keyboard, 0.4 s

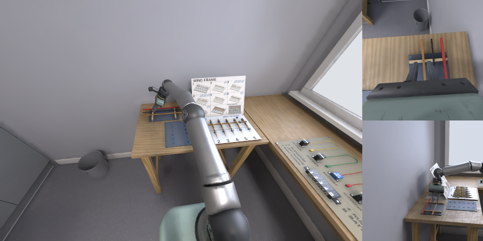R -205 567 723, -53 85 -3, -12 -5 99, 24. Base. Camera 1500, 0 69 72, 100 0 0

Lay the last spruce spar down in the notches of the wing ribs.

> a3 f26 w2 q1 j3
